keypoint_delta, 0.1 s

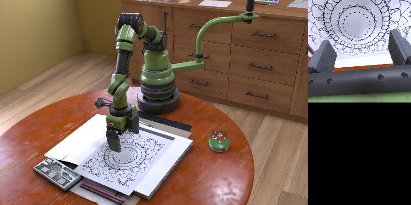R -131 647 847, 0 100 0, 49 0 87, 94. Camera 736, -3 52 85, 100 6 0

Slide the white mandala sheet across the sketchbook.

R500501499499499502500499501
